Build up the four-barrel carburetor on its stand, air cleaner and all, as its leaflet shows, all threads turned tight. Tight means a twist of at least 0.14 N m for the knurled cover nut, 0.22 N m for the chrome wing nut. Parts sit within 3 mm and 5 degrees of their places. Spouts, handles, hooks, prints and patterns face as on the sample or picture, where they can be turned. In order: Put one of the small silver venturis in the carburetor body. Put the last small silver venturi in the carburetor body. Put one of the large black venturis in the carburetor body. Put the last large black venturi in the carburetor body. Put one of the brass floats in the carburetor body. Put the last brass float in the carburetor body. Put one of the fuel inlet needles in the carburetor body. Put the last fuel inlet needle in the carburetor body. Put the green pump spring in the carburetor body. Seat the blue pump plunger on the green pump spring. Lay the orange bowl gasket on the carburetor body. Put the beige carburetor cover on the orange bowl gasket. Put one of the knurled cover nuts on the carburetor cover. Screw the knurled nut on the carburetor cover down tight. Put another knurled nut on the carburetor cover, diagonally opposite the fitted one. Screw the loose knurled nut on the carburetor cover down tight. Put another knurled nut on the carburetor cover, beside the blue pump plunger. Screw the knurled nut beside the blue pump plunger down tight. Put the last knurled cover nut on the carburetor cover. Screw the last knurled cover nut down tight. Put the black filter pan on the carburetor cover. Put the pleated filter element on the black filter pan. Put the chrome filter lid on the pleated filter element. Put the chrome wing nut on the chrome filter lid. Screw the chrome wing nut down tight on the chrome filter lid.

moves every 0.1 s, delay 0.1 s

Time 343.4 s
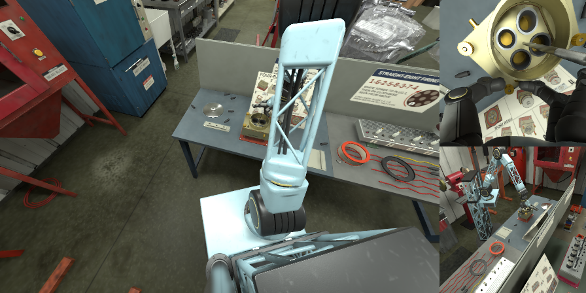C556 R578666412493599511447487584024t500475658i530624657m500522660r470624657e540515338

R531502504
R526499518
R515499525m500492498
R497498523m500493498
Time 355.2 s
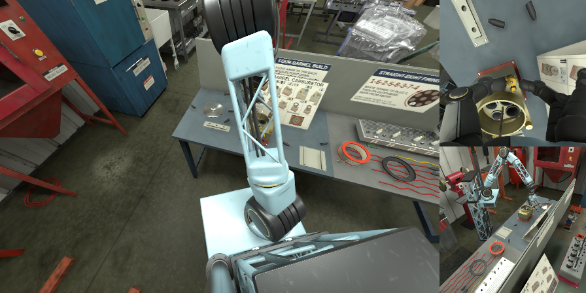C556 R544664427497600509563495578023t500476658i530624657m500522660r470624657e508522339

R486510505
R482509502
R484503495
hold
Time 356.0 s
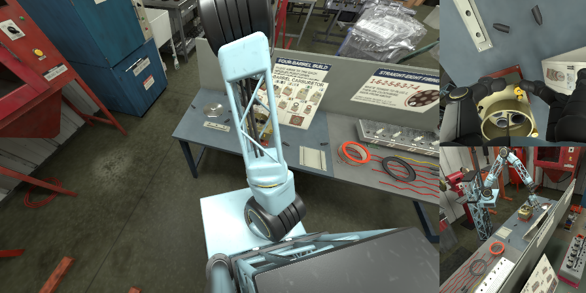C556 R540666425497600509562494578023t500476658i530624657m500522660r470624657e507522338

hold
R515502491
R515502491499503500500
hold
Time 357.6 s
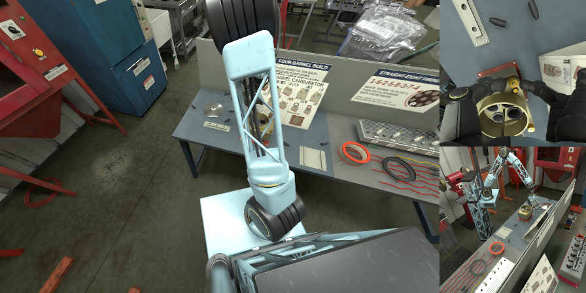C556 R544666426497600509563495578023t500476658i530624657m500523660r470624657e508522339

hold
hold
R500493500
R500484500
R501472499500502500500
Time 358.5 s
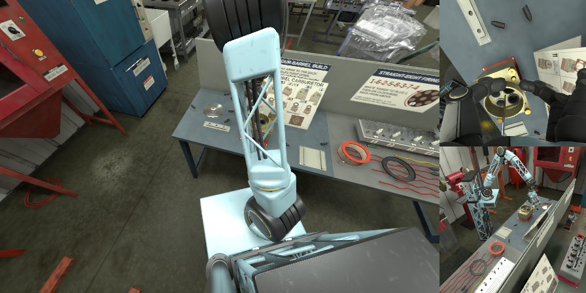C556 R546648424499600508566495575023t500476658i530624657m500522660r470624657e510514327

R527465467498506499500
R532476461498506499500
R535485458498506499500
R536497456498506499500
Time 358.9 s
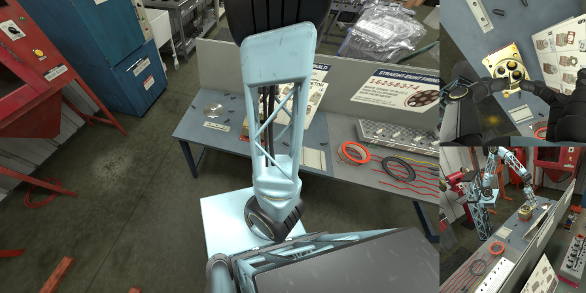C556 R556636412500600508572495570023t500476658i530624657m500522660r470624657e516508315

R535508457498506498500
R530525463498506498500
R524539471498506499500e495505515
R515548482498506499500
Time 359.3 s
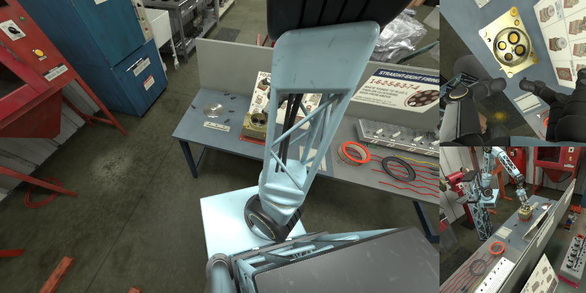C556 R570640394502600506578495562023t500476658i530624657m500522660r470624657e523505309

R508549490498506498500
R504542495499505498500
R501534498499503499500
R500522500
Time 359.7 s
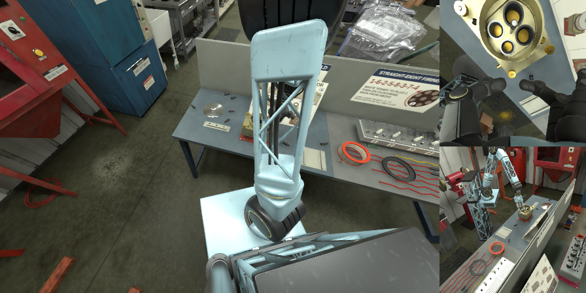C556 R574659390504600503582495556023t500476658i530624657m500522660r470624657e519511323

R500513500
R500506500501500500500
hold
hold
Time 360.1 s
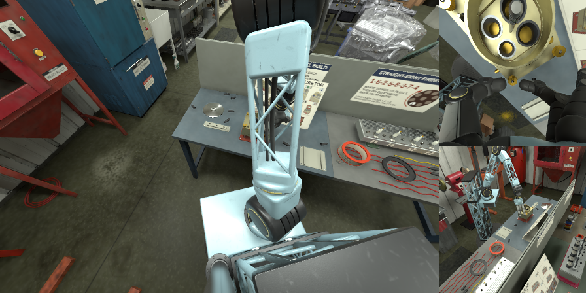C556 R574664390504600503583495556023t500476658i530624657m500522660r470624657e519512326

hold
R494504506
R489509511
R485508507
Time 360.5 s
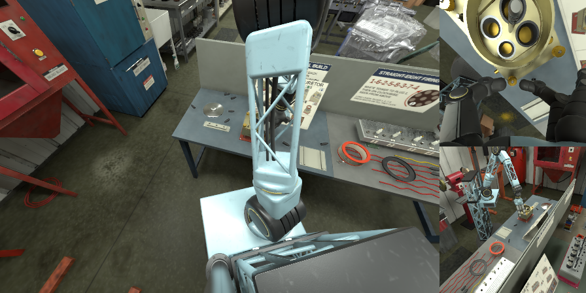C556 R573665391504600503583495556023t500476658i530624657m500522660r470624657e518512327

R486503498
hold
R500500497
R509501492
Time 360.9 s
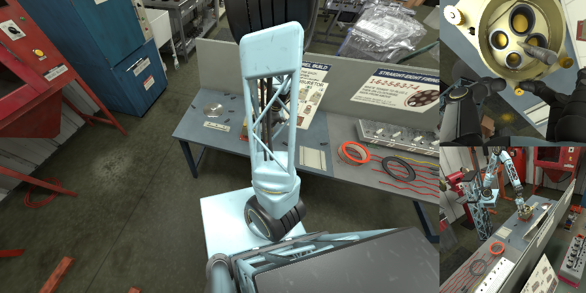C556 R568666392504600503583495556023t500476658i530624657m500522660r470624657e516513327

R514500484
R512499484
hold
R510501487
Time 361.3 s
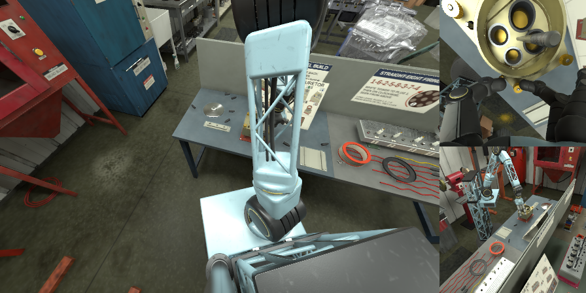C556 R570666389504600504582494558023t500476658i530624657m500523660r470624657e519512325

R510501487
hold
hold
R509501487
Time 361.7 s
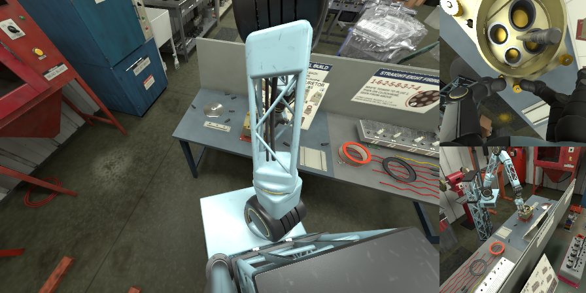C556 R571666389504600504581494558024t500476658i530624657m500523660r470624657e519512325

hold
hold
hold
R500501496
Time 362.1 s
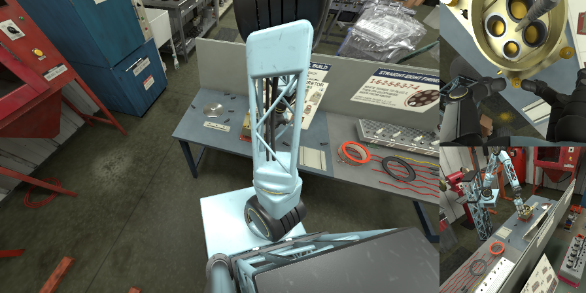C556 R572666388504600503582494557026t500476658i530624657m500525660r470624657e519512326

R498500501
R500498506
R502497511
R501497511
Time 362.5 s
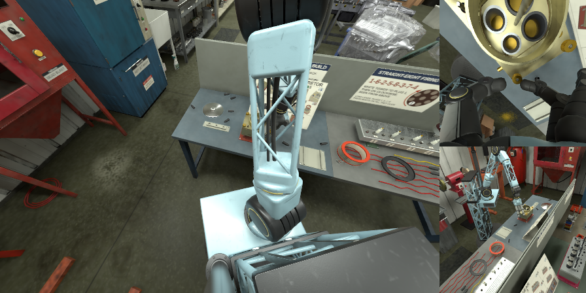C556 R573666387504600503583495556025t500476658i530624657m500524660r470624657e519512326

hold
R502499500
hold
R501499500
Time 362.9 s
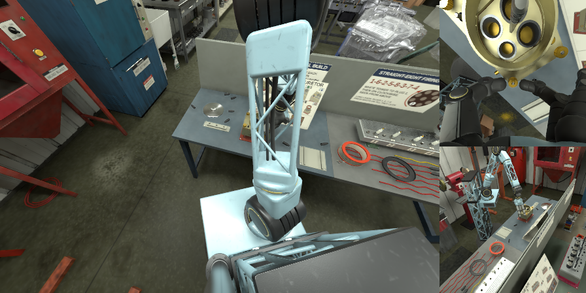C556 R574665390504600503583495556023t500476658i530624657m500522660r470624657e519512327

R500493500
R502486499
R513480497e503494488
R526479493t500498500m500501500
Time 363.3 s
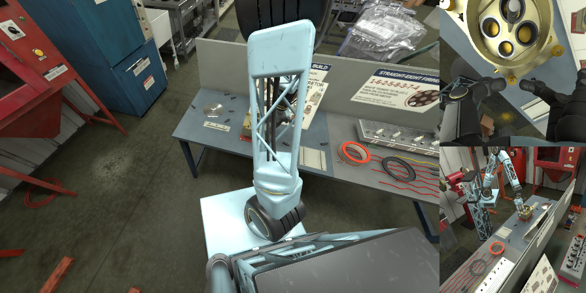C556 R574663390504600503583495556023t500476658i530624657m500522660r470624657e520511325

R541485490499499500500t500495500m500505500
R551492487t500491500m500508500
R556499486499499500500t500489501m500511500
R556503486500498500500t500488505m500512505
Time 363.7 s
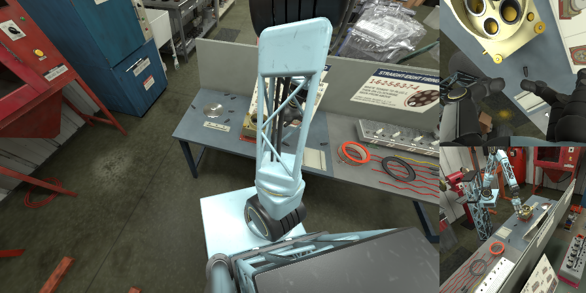C556 R589656386504600503582495557030t500472658i530624657m500526660r470624657e526509323

R556505485t500488510m500512510
R557505485500499500500t500487514m500512514
R556505485500499500500t500487513m500511513e527510522
R556506486500499500500t500488509m500511508
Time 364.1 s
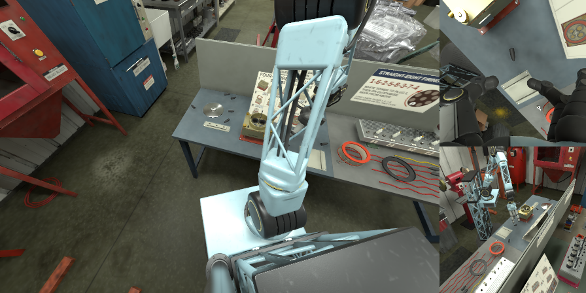C556 R615658379503600503581496559064t500456669i530624657m500543672r470624657e541513333

R556506486t500489505m500510504
R556505486500499500500t500489501m500510501
R556505485t500489500m500511501
R556505486500499499500t500489499m500512500
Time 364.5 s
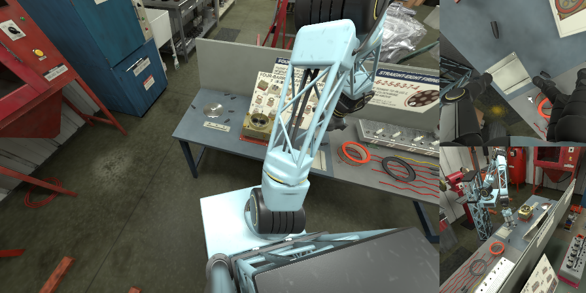C556 R637661373502600503580497560090t500442676i530624657m500555678r470624657e555518340

R556506486500499499500t500489499m500512500
R556506485500498499500t500488500m500512500e537518514
R556506485t500487500m500512500
R555505486500499500500t500488500m500512500
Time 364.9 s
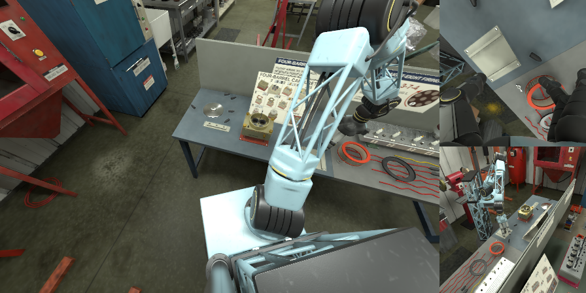C556 R660663367502600502578497562117t500429676i530624657m500570678r470624657e571525346

R556505485500499500500t500487500m500512500
R556506485t500489500m500511500
R556506485500499499500t500488500m500511500
R556505486500499499500t500493501e540524503
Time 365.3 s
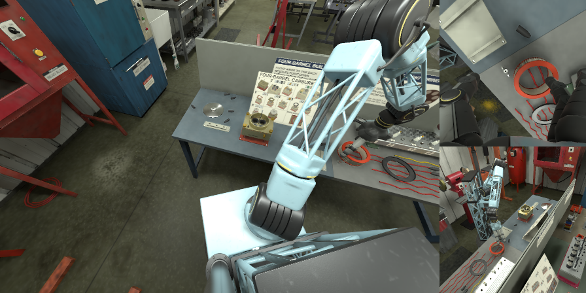C556 R683665360501600502578498563146t500415676i530624657m500585678r470624657e588534348

R556505486m500504500e541526502
R556505486500499500500t500497500e542527499
R556505485501498499500e542527495
R556506485501498499500
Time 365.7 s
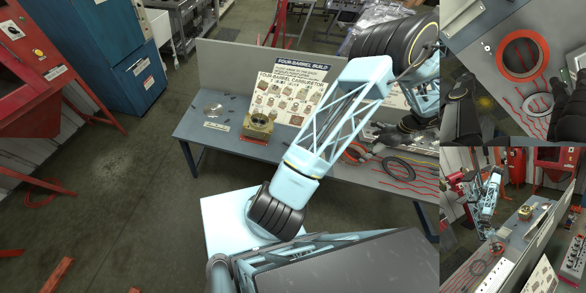C556 R703667355501600501577499564152t500409677i530624657m500591678r470624657e601542348

R555506485
R556505485500499500500
R556505485500499499500
R556506486500499499500
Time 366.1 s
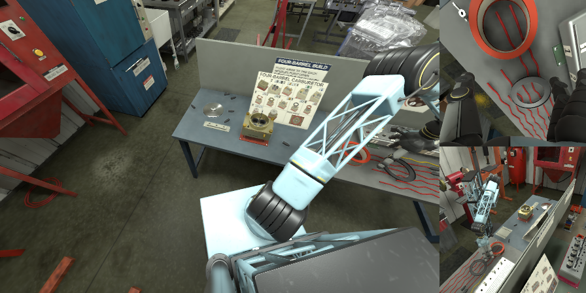C556 R726669349500600501575499566152t500407676i530624657m500591678r470624657e619555344

R553508487501499499500
R549510487501499499500
R540511488500499499500
R530511492
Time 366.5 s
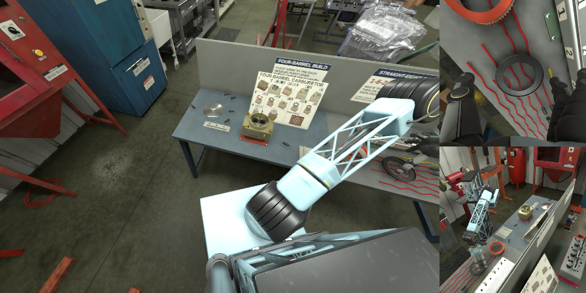C556 R750673343500600501574500567152t500407676i530624657m500591678r470624657e639575334

R517511496
R507509499501500499500e506511500
R502504500
R500501501
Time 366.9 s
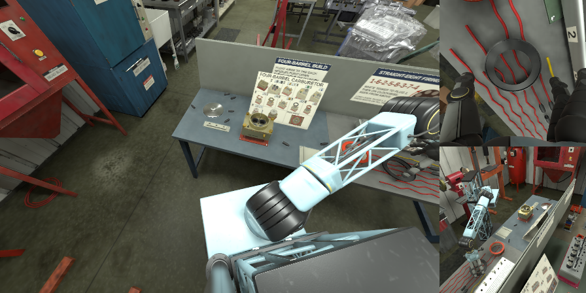C556 R756677341500600500574500568152t500407676i530624657m500591678r470624657e643581332

hold
hold
hold
hold
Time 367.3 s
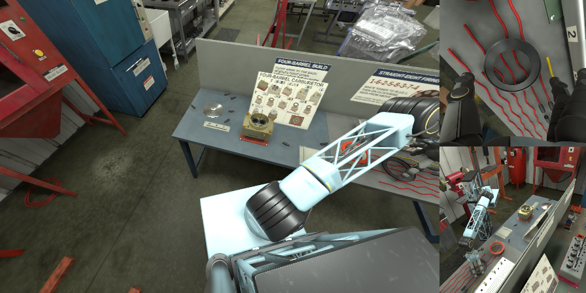C556 R756677341501600501574499568152t500407676i530624657m500591678r470624657e643581333

Rt500499499m500501499
Rt500492495i500499501m500509495r500499501
Rt500482487i500497502m500519489r500497502
Rt500476482i500495503m500523486r500495503
Rt500478483m500521486r500495503
Rt500486488r500497501
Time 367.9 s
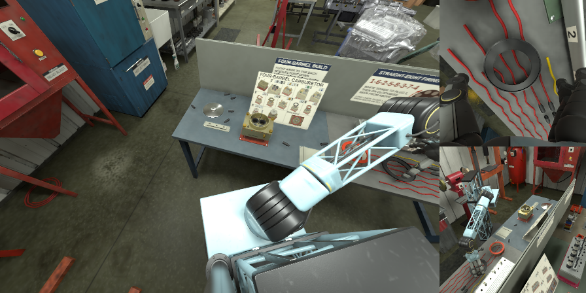C556 R756677341501600501574499568152t500394667i530621659m500606670r470621659e643581333

Ri500499500
hold
hold
R500505500t500503503i500496502m500496502r500496502
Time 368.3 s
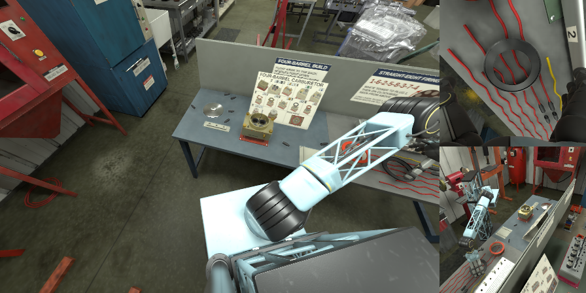C556 R756677341501600501574499568152t500381656i530618660m500618661r470618661e643581333

R499511500t500507507i500492504m500492504r500493504
R499520500t500510510i500489507m500489507r500490507
R500525500t500511510i500489508m500489507r500489508
R500527500t500512509i500489508m500490507r500489508
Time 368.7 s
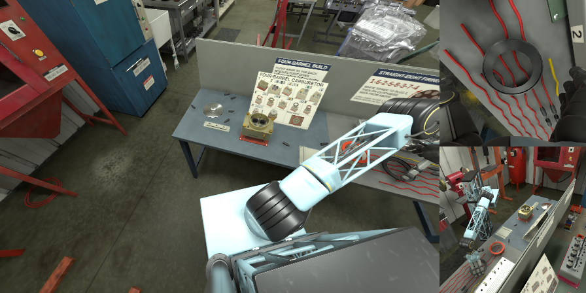C556 R756683341501600501574499568152t500386662i530610665m500610665r470610665e644584333

R500524500r500493504
R499516500t500509506i500494504m500495504r500494504
R499509500i500495503m500495503r500495503
Rm500495503
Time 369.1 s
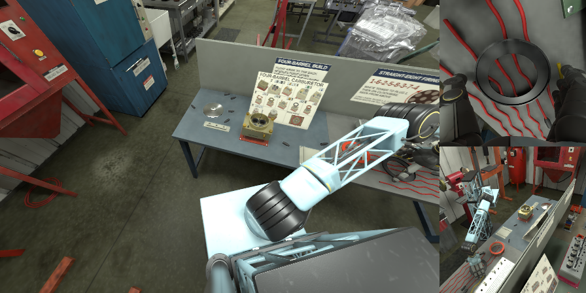C556 R756691341501600501574499568152t500396669i530601672m500602671r470601671e645587333

Rt500503501i500498501m500498501r500499500
Rt500506503i500497502m500497502r500498501
Rt500504502
R500500500i500496503m500496503r500498502
Rt500502502i500495503m500496503r500498502
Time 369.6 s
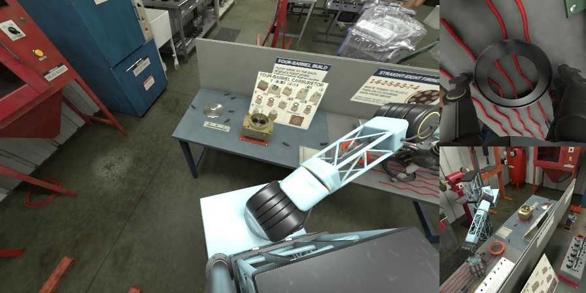C556 R756692341501600501574499568152t500403673i530597675m500597674r470597674e645588334

Rt500502502i500495503m500495503r500497502
Rt500504502i500494502m500493502r500495503
Rt500506502i500494501m500493502r500495503
Rt500506501i500495500r500495502
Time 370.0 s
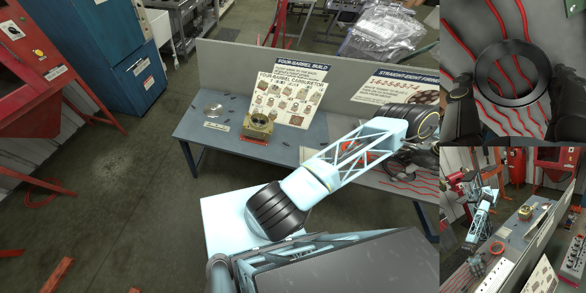C556 R756692341501600501574499568152t500404675i530591678m500592677r470595676e645588334

Rt500503501i500495500m500500501r500494501
Rt500498499i500495500r500495501
Ri500495500r500495500
Ri500495500r500495500
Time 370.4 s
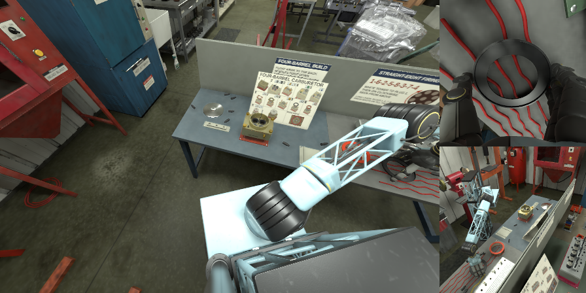C556 R756692341501600501574499568152t500406675i530583678m500590678r470587678e645588334

Ri500501500
Rr500495500
Rr500495500
Rt500502501i500499500r500499500
Rt500509504i500497501m500498501r500499501
Rt500513505i500494501m500496501r500498501
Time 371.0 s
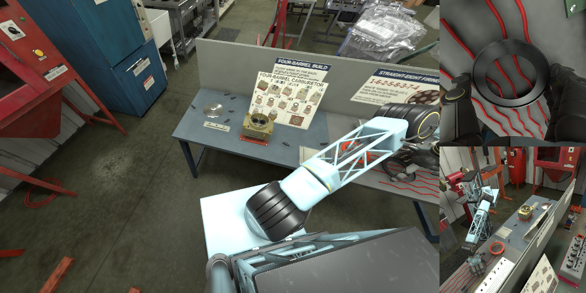C556 R756692341501600501574499568152t500405674i530583678m500590679r470582678e645588334

Rt500515506i500494502m500494502r500494502
Rr500492502
Ri500494501
Rr500492502
Rt500511504i500494501
R500500500
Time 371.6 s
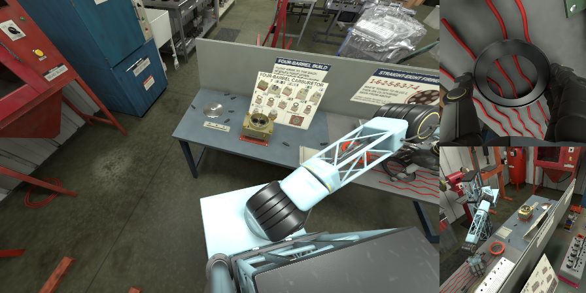C556 R756692341501600500574499568152t500408676i530581678m500588679r470582678e646588334

R500494500
R498486500
R490474503
R480467507500499500500
R466466512e469458518
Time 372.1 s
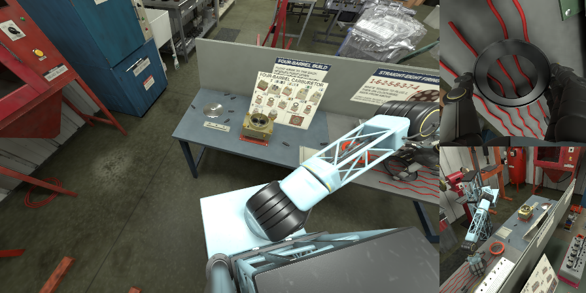C556 R753686342501600501574499568152t500408676i530582678m500588679r470582678e641580335

R455471515500499500500e461455523
R448475518500499500500
R445479518
R445482518499498501500
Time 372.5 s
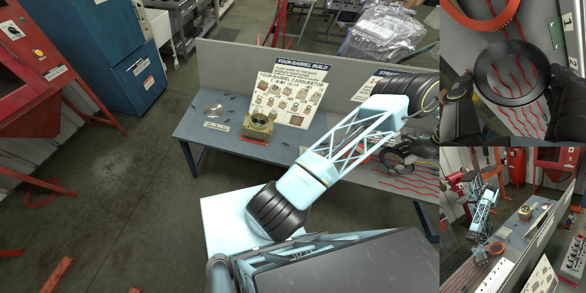C556 R736674348502600502572498569152t500408676i530582678m500588679r470582678e625561343

R444484518
R444484519
R444484518499499501500e455469510
R444484519499498501500e455471508
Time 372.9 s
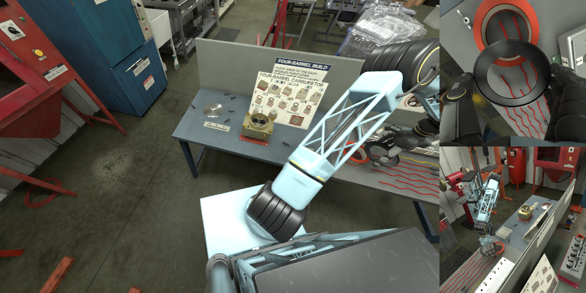C556 R713668355502600501571498570152t500408676i530582678m500588679r470582678e606546348

R445484519t500510503i500493502r500491502e456472505
R445484518500499501500e456472501
R445484518500499501500
R445484518499498501500
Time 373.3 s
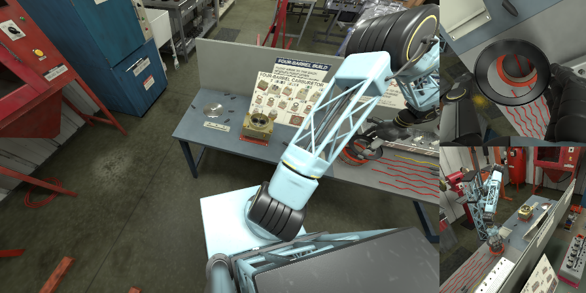C556 R694663362502600501570498571152t500409676i530581678m500588679r470581678e592537348

R445484518
R445485519
R445484519500499501500
R445484518e459480488
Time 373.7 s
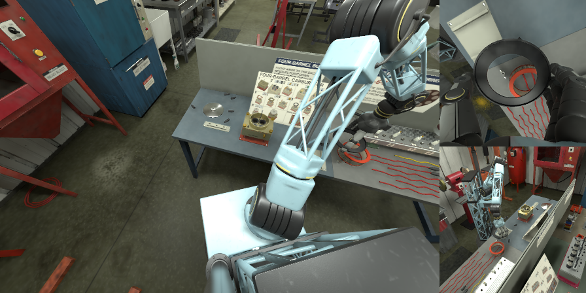C556 R671657370501600501569498572152t500409675i530581678m500587679r470581678e575526346

R445484518500498501500e459482487
R445484519
R445484518
R446484518499499500500
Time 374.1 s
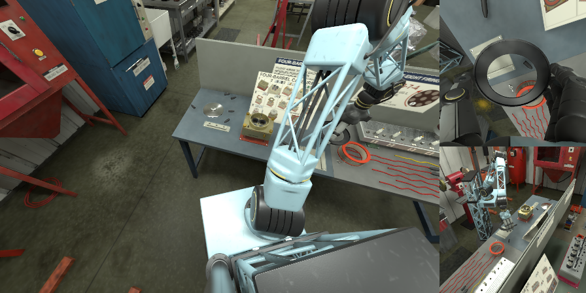C556 R649650377501600501567498574152t500409675i530581678m500587679r470581678e558518339

R445485518499498500500
R445485518
R446484518500499501500
R445484518500499501500
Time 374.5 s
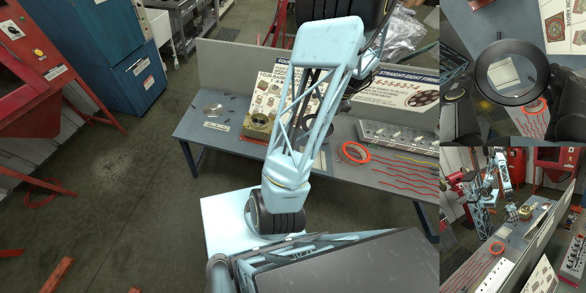C556 R626644385502600501566498575152t500409675i530581678m500587679r470581678e544512330

R445485519500498501500e477490479
R445485518
R445485518t500508503
R445485517500499501500
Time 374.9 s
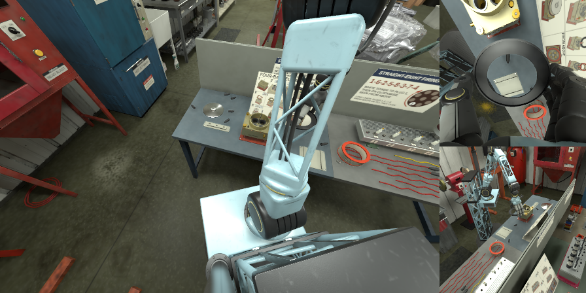C556 R601637393501600501565498576152t500409675i530581678m500587679r470581678e533507318

R445485518500498501500
R445487518
R445492518
R446504517500499501500
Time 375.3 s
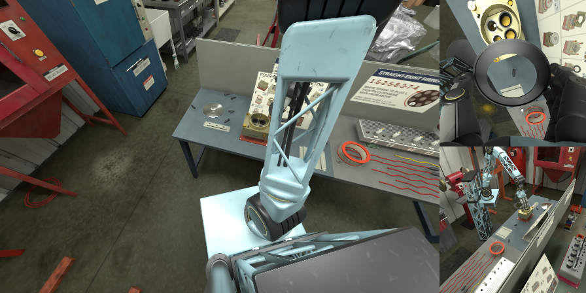C556 R579632401501600501564498577152t500408675i530581679m500587679r470581678e529505312

R451518516500498501500
R463533513e478511522
R477542508500499500500
R489542503500499500500
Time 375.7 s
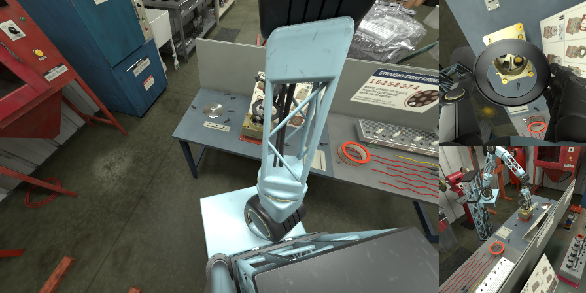C556 R561641407501600501562499578152t500408675i530581679m500587679r470581678e520509319

R497534501
R501523499
R500513499
R500506499
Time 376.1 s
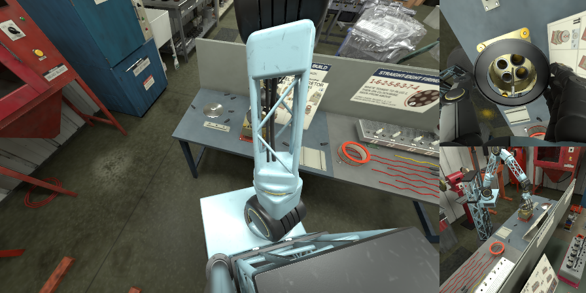C556 R559653407501600500562499579152t500408675i530580679m500587679r470581678e518512325

hold
hold
hold
R500499501500500501500t500508503m500499500r500493502
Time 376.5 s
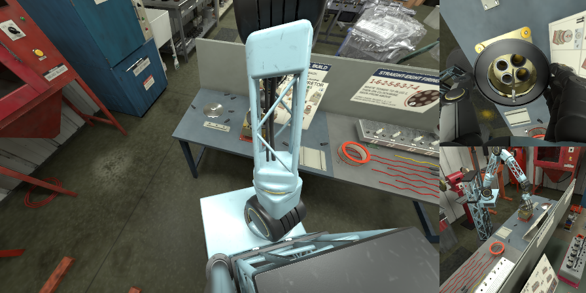C556 R559654407501600501562499579152t500408675i530580679m500587679r470581678e518512326

R501500503499500502500t500507503
R501502504498500502500i500495502r500494502
R501504503t500506503
R500504500i500496501m500501500
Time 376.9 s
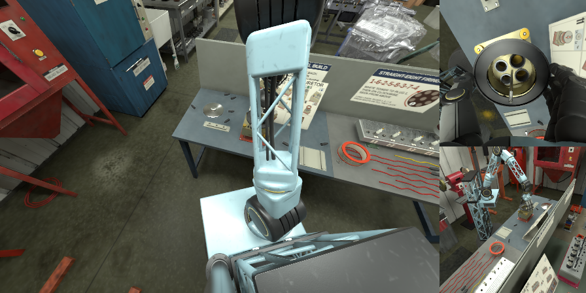C556 R559655409499600499562501579152t500408675i530580679m500587679r470581679e519513328

R500504499r500495501
R500503499t500507503i500499500m500499501r500499500
R500500500t500506502
hold
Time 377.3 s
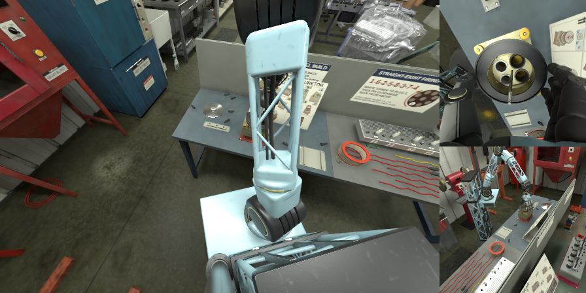C556 R559655409498600498561503579152t500412677i530578679m500587679r470579679e519514330

Rm500499500
hold
R500504499t500502500
Rr500499500
R500500500500500500500t500497498i500501499m500502498r500500499
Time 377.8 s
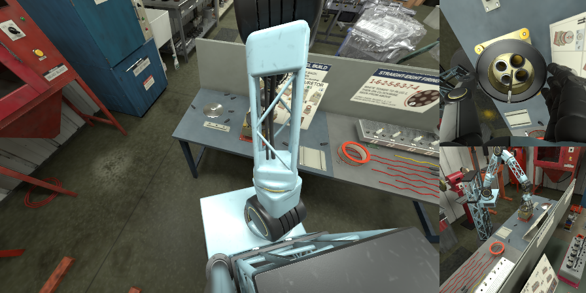C556 R559655409498600498561503579147t500416678i530578679m500586680r470579679e519514330

Rt500500498i500499499m500499498r500498499
Rt500502498i500498499r500497499
Ri500497499m500497499r500496499
Rt500504499i500496500m500495500r500495500
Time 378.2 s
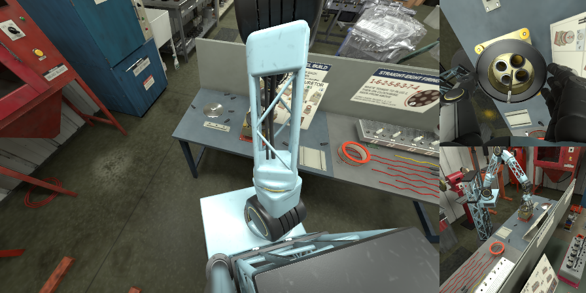C556 R559655409497600497562504579145t500416677i530578679m500585678r470577678e519514330

Rt500504499i500496500m500495500r500494500
R500500500i500495500m500495500r500493501
R500500500t500503500i500495500m500495500r500493501
Rt500503500i500495500m500495500r500493501
